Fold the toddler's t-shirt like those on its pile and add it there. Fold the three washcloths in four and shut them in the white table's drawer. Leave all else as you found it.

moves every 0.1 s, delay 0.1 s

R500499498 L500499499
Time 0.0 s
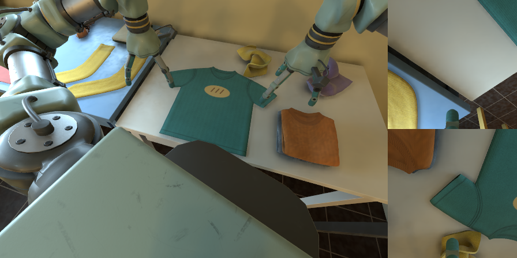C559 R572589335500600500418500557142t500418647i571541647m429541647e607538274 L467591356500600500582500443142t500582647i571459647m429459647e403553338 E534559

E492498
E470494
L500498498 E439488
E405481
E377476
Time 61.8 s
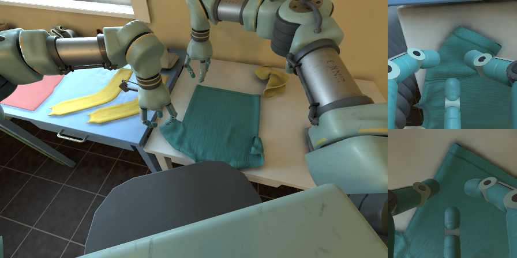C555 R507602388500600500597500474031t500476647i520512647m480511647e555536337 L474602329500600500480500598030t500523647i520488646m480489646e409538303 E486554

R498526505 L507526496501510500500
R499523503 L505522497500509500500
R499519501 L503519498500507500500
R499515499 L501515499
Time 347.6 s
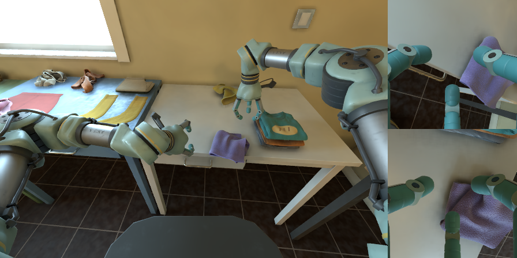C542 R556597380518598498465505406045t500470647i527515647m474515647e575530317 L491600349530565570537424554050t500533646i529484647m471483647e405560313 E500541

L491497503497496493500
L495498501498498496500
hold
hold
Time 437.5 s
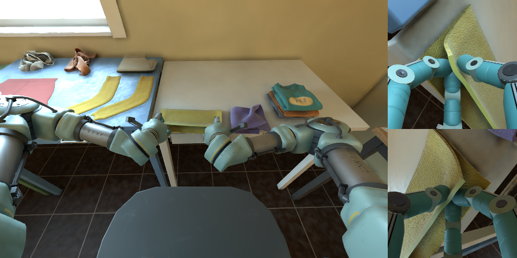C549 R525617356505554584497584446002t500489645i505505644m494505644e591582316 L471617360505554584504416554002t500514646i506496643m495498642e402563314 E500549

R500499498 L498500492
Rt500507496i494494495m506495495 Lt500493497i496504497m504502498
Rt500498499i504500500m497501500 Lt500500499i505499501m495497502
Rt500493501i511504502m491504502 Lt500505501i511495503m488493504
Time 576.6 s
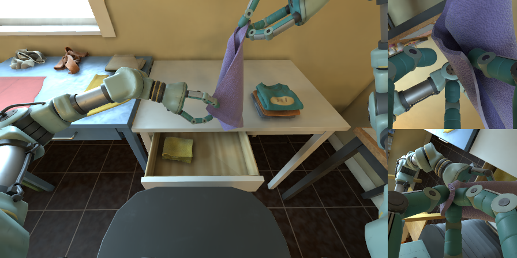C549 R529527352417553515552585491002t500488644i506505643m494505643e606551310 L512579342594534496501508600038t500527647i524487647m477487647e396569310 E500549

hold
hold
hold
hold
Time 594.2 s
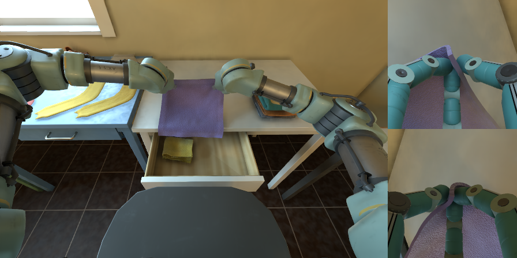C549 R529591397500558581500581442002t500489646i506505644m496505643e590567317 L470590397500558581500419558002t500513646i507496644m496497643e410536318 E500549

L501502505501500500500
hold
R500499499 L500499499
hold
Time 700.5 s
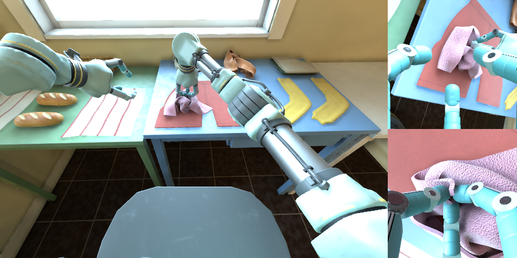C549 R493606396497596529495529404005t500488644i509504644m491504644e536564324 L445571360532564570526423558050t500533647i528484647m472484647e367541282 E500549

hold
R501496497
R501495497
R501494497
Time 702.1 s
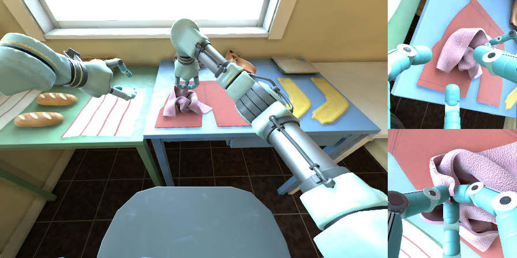C549 R493593393498593536500536407005t500488644i509504644m491504644e541563325 L445571360532564570526423558050t500533647i528484647m472484647e367541282 E500549

hold
hold
hold
hold
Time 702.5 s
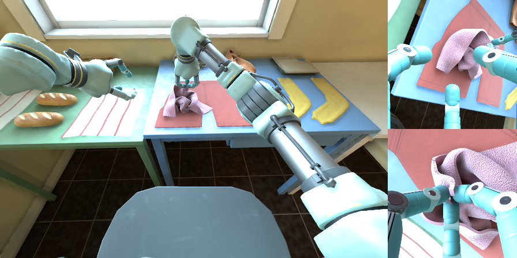C549 R493592393498593537500537407005t500488644i509504644m491504644e542563325 L445571360532564570526423558050t500533647i528484647m472484647e367541282 E500549

hold
hold
R501495498501500500500
R501492497502499500500
R502487495503499500500
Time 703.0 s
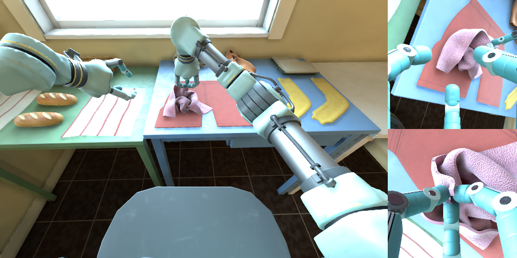C549 R493592393498593537500537407005t500488644i509504644m491504644e542563325 L445571360532564570526423558050t500533647i528484647m472484647e367541282 E500549

R503484494503499500500
R504480493504499500500
R504477493505499500500
R504475492505499500500
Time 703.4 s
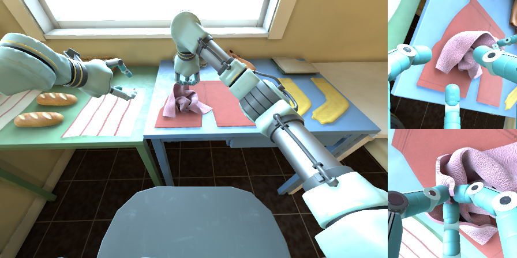C549 R494587392498591541501541409005t500488644i509504644m491504644e544562325 L445571360532564570526423558050t500533647i528484647m472484647e367541282 E500549

R504475492505499500500
R504475492505498499500
R504474492505498499500
R504474492505498499500
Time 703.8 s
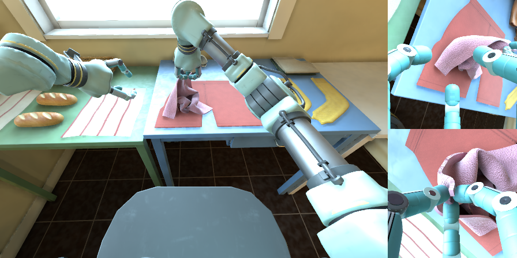C549 R495579390497589546503546411005t500488645i509504644m491504644e547559326 L445571360532564570526423558050t500533647i528484647m472484647e367541282 E500549

R504473492505499500500
R505473492506499500500
R505472491506499501500
R505472490506499500500e506492500
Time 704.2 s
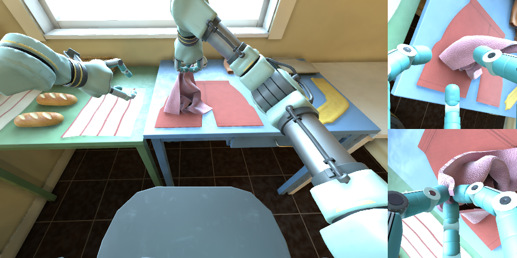C549 R496571388497586552505552415005t500488645i509504644m491504644e550555326 L445571360532564570526423558050t500533647i528484647m472484647e367541282 E500549

R506470490507499501500
R505470490507499501500
R506469490507499501500
R507469490507499500500
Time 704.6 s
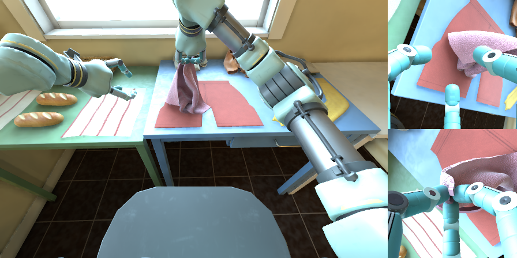C549 R497561385496581558506558419005t500488645i509504644m491503644e553552327 L445571360532564570526423558050t500533647i528484647m472484647e367541282 E500549

R507468490507499500500
R507469489507499501500
R507469489507499501500
R508470490507499501500
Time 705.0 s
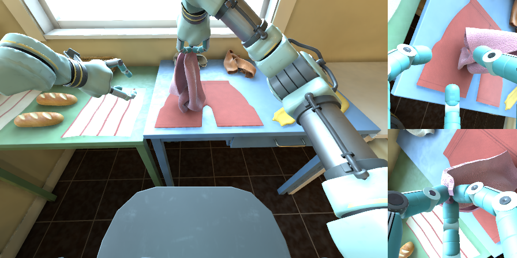C549 R499551383495576565506565424005t500488645i509504644m491503644e557546326 L445571360532564570526423558050t500533647i528484647m472484647e367541282 E500549

R508470490506499500500e504489499
R508470491506499500500e505489498
R507471491506499501500 Le501498501
R508472491505499501500e508483497
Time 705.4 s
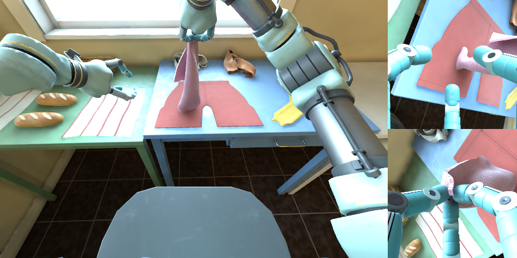C550 R500541377492571570508571430005t500488645i509504644m491503644e560541323 L445572356531564570525423559050t500533647i528484647m472484647e368541276 E500549

R508472491505499501500e511479496
R509472491505500501500e512479495
R508473491505500501500
R508473491505499501500
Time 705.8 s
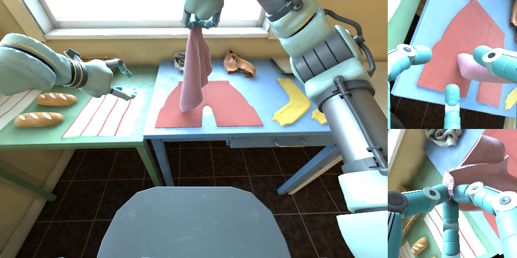C549 R504531378492566575507575434005t500488645i509504644m491503644e564534324 L445572360532564570526423558050t500533647i528484647m472484647e367541282 E500549

R508473492505499500500
R508475492505499500500
R507478492504500500500
R506482494503500501500
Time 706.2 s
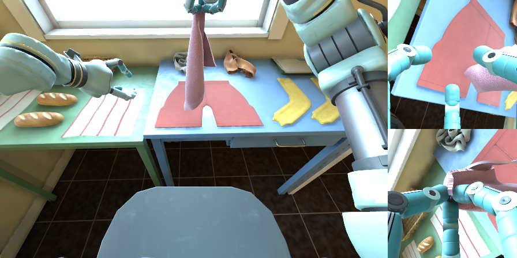C549 R506522375491562578507579439005t500488645i509503644m491503643e566528322 L445571360532564570526423558050t500533647i528484647m472484647e367541282 E500549

R505486495503500501500
hold
hold
hold
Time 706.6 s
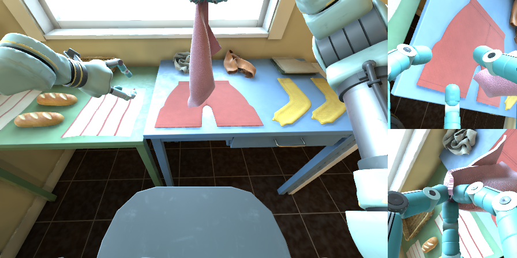C549 R507517374491559580507581442005t500488645i509503644m491503643e568525322 L445571360532564570526423558050t500533647i528484647m472484647e367541282 E500549

hold
hold
hold
hold
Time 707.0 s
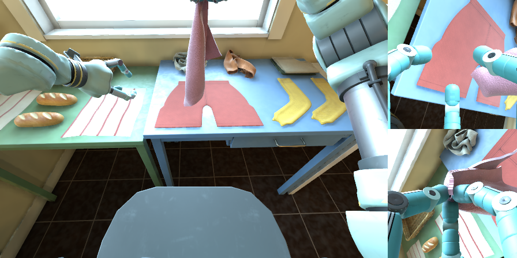C549 R507517374491559580506581442005t500488645i509503644m491503643e568525322 L445571360532564570526423558050t500533647i528484647m472484647e367541282 E500549

hold
hold
R501499499
hold
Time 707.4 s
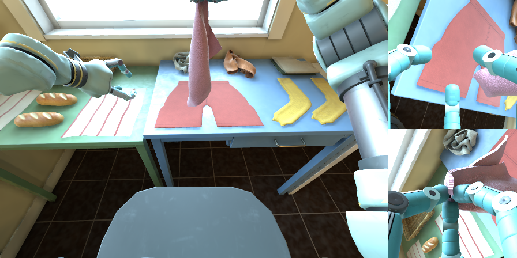C549 R507517374491559580506581442005t500488645i509503644m491503643e568525322 L445571360532564570526423558050t500533647i528484647m472484647e367541282 E500549

hold
hold
hold
hold
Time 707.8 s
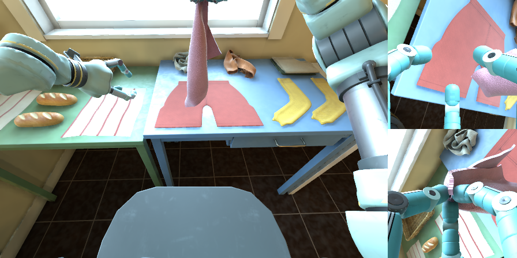C549 R507517374491559580506581442005t500488645i509503644m491503643e568525322 L445571360532564570526423558050t500533647i528484647m472484647e367541282 E500549

hold
hold
hold
hold
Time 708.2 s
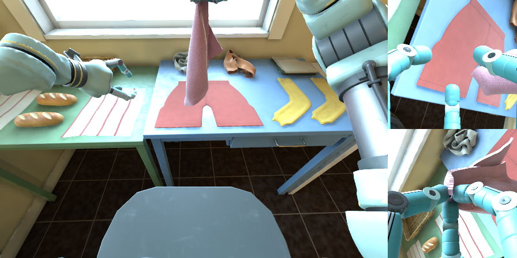C549 R507517374491559580506581442005t500488645i509503644m491503643e568525322 L445571360532564570526423558050t500533647i528484647m472484647e367541282 E500549

hold
hold
hold
hold
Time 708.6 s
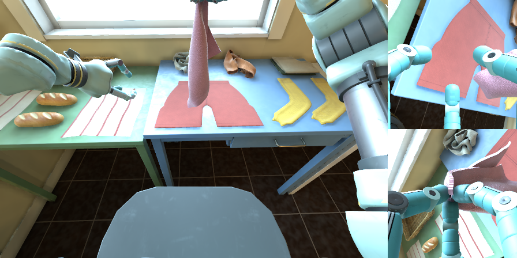C549 R507517374491559580507581442005t500488645i509503644m491503643e568525322 L445571360532564570526423558050t500533647i528484647m472484647e367541282 E500549

hold
hold
hold
hold
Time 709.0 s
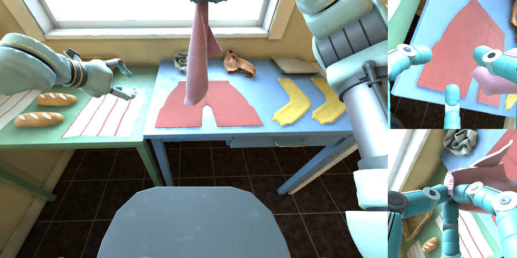C549 R507517374491559580506581442005t500488645i509503644m491503643e568525322 L445571360532564570526423558050t500533647i528484647m472484647e367541282 E500549

hold
hold
hold
hold
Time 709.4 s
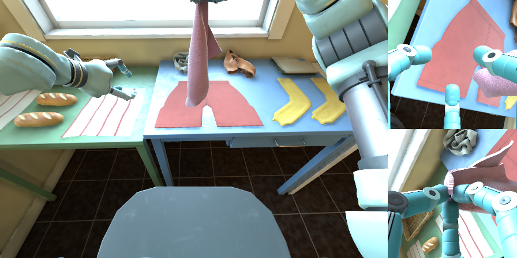C549 R507517374491559580506581442005t500488645i509503644m491503643e568525322 L445571360532564570526423558050t500533647i528484647m472484647e367541282 E500549

hold
hold
hold
hold
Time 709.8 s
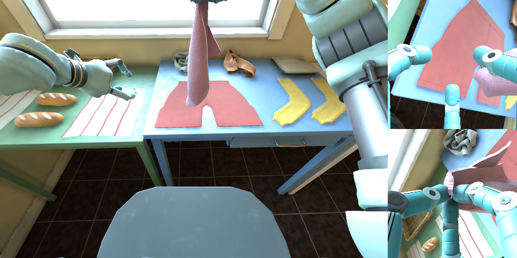C549 R507517374491559580506581442005t500488645i509503644m491503643e568525322 L445571360532564570526423558050t500533647i528484647m472484647e367541282 E500549

hold
hold
hold
hold
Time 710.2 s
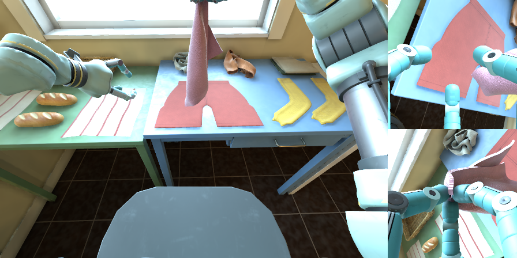C549 R507517374491559580506581442005t500488645i509503644m491503643e568525322 L445571360532564570526423558050t500533647i528484647m472484647e367541282 E500549

hold
hold
hold
hold
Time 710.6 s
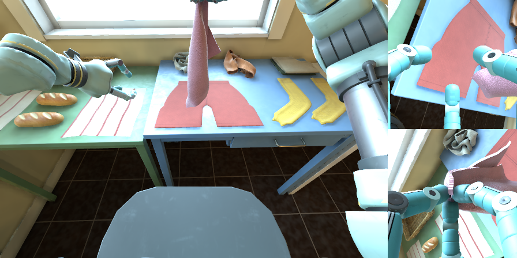C549 R507517374491559580506581442005t500488645i509503644m491503643e568525322 L445571360532564570526423558050t500533647i528484647m472484647e367541282 E500549

hold
hold
hold
hold
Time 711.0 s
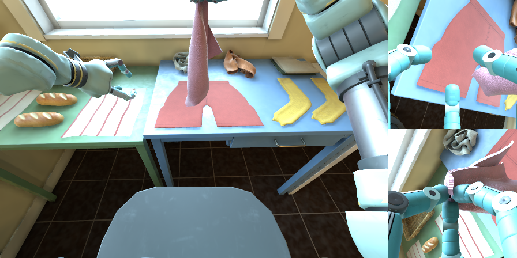C549 R507517374491559580506581442005t500488645i509503644m491503643e568525322 L445571360532564570526423558050t500533647i528484647m472484647e367541282 E500549

hold
hold
hold
hold
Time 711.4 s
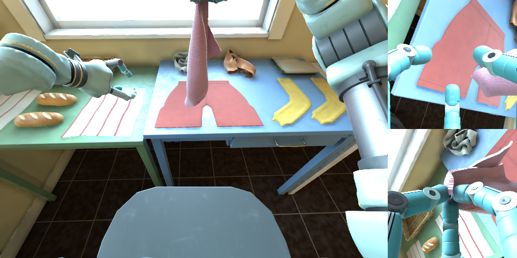C549 R507517374491559580506581442005t500488645i509503644m491503643e568525322 L445571360532564570526423558050t500533647i528484647m472484647e367541282 E500549

hold
hold
hold
hold
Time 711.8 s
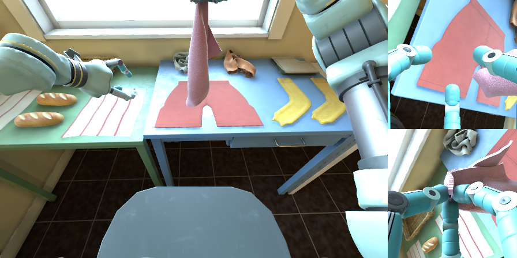C549 R507517374491559580506581442005t500488645i509503644m491503643e568525322 L445571360532564570526423558050t500533647i528484647m472484647e367541282 E500549

hold
hold
hold
hold
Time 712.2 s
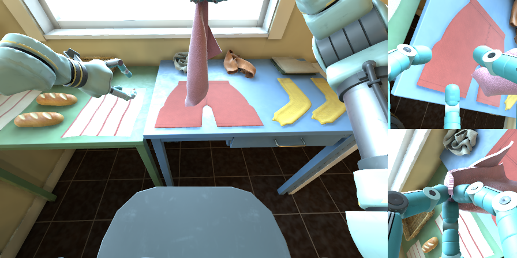C549 R507517374491559580506581442005t500488645i509503644m491503643e568525322 L445571360532564570526423558050t500533647i528484647m472484647e367541282 E500549

hold
hold
hold
hold
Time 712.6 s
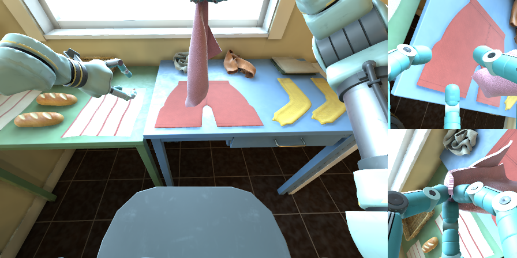C549 R507517374491559580506581442005t500488645i509503644m491503643e568525322 L445571360532564570526423558050t500533647i528484647m472484647e367541282 E500549

B500497500
B500493500
B500488500
B499484500
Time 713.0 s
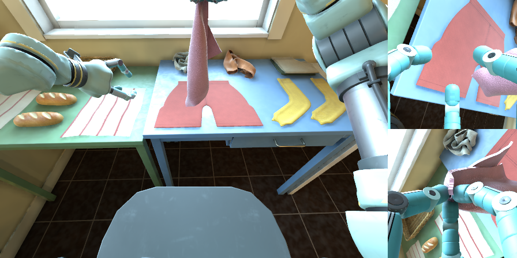C549 R507517374491559580507581442005t500488645i509503644m491503643e569525322 L446572360532564570526423558050t500533647i528484647m472484647e368541282 E500549

B499479500
L502498498 B499474500
B499469501
B499465501
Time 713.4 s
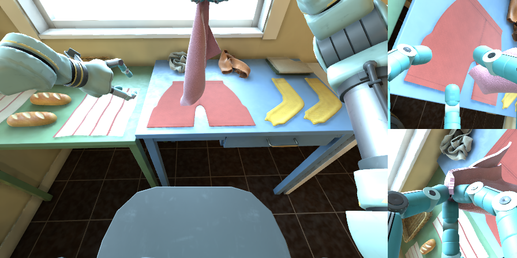C549 R509518372490559580507581442005t500488645i509503644m491503643e571526321 L448572357531564570525423559050t500533647i528484647m472484647e371541278 E500549

B499461500
B498457500
B498453501
B498449501
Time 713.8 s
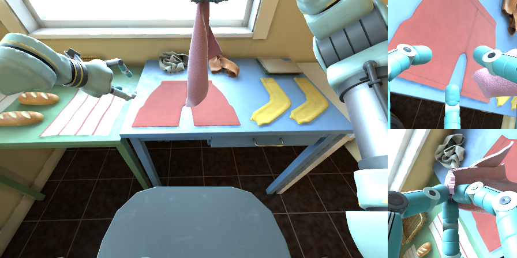C549 R508518372490559580507581442005t500488645i509503644m491503643e569526320 L446572357531564570525423559050t500533647i528484647m472484647e369541278 E500549

B498446500
B498442500
B498439501
B498436501
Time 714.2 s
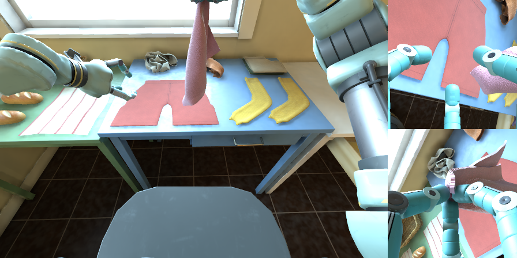C550 R511519373491559580507581442005t500488645i509503644m491503643e572527321 L449573359532564570526423558050t500533647i528484647m472484647e372542281 E500549

B497434500
B497432500
B498430501
B498427501
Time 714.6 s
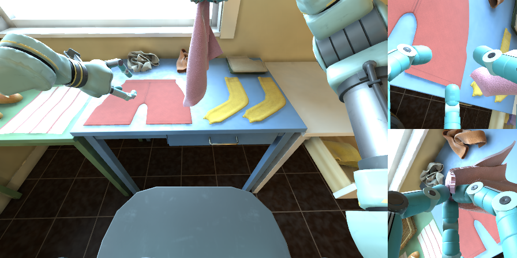C549 R512520375490559580507581442005t500488645i509503644m491503643e573528323 L450574361532564570526423559050t500533647i528484647m472484647e373543282 E500549

B497426501
B497425501
B497424501
B497423501
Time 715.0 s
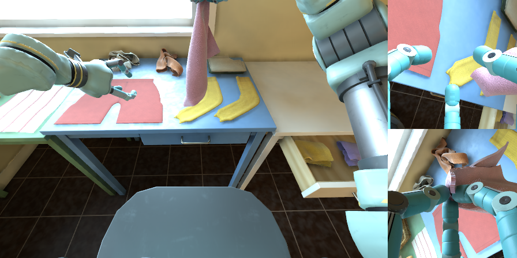C549 R513515375491559580506581442005t500488645i509503644m491503643e574523322 L452569360532564570526423558050t500533647i528484647m472484647e374538282 E500549

B497422501
B498422500
B498423500
B497424501
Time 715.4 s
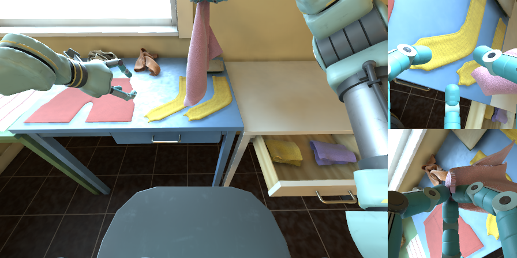C549 R510520371491559581506581442005t500488645i509503644m491502643e571528318 L448574357532564570527423558050t500533647i528484647m472484647e370543280 E500549

B497424501
B497425501
B497426501
B497428501
